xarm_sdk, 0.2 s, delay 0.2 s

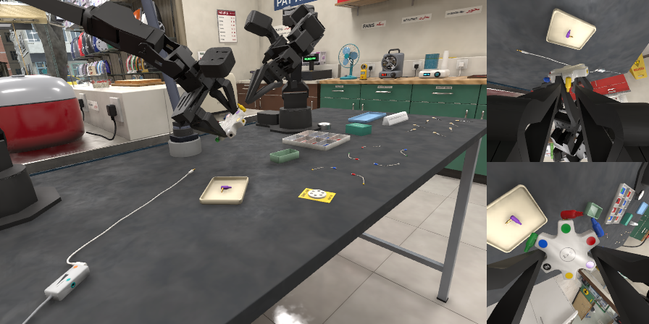R 329 -68 145, 14 64 -76, -29 76 58, 58. L 340 -15 190, -22 -73 -65, 89 -42 17, 18. Camera 796 -422 255, -73 60 -32, 65 76 -6
right.set_servo_cartesian([329.0, -67.6, 145.2, 142.5, 17.0, -171.8])
right.set_gripper_position(741)
left.set_servo_cartesian([340.1, -15.1, 190.5, 164.9, 48.0, 53.6])
left.set_gripper_position(229)

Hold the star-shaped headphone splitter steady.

right.set_servo_cartesian([329.1, -67.4, 145.0, 142.4, 17.2, -171.7])
right.set_gripper_position(612)
left.set_servo_cartesian([338.1, -22.7, 182.8, 165.6, 48.0, 54.0])
